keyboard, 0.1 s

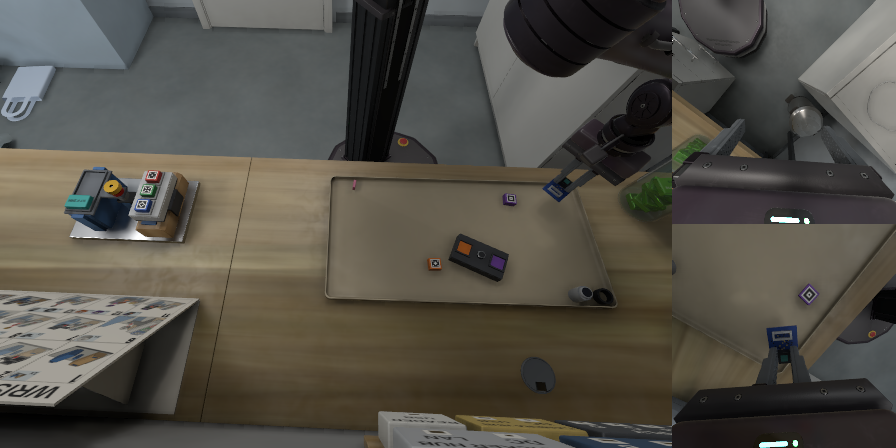R 478 530 342, 0 100 0, -60 0 80, 17. L 791 379 669, 0 100 0, 79 0 61, 110. Base. Camera 1353, 0 91 42, 100 0 0

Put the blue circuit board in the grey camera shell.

R> a22 r6 s1 e2 x17
